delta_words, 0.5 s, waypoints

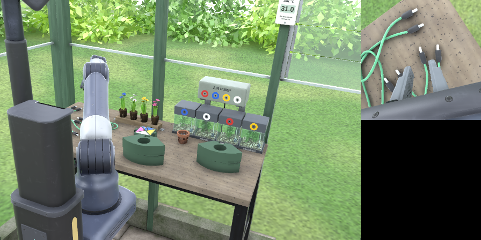R -427 651 1652, -28 93 23, 62 -1 79, 29. Base. Camera 746, 3 41 91, 100 -7 0

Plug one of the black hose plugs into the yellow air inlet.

R right 3 down 46 away 1 tipaway 4 tipleft 6 B500500500
